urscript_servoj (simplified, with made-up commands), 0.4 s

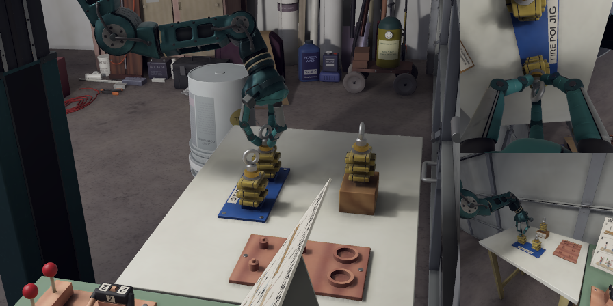R joints -26 16 81 -31 -71 -127, 494 144 101, -1 1 -100, -92 40 1, 15, tips 0 -15 152, 15 9 152, -13 8 152. Torso joints 823. Base. Camera 1071 -977 647, -47 78 -42, 87 49 -5
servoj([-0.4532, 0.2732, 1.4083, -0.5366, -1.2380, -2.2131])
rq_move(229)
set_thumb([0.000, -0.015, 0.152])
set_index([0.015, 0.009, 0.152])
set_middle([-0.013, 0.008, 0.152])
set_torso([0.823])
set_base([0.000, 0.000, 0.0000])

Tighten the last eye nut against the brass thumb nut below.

servoj([-0.4621, 0.2800, 1.3984, -0.5653, -1.2536, -2.1709])
rq_move(254)
set_thumb([0.000, 0.002, 0.143])
set_index([-0.008, -0.005, 0.137])
set_middle([0.009, -0.005, 0.137])
set_base([0.000, 0.000, -0.0001])
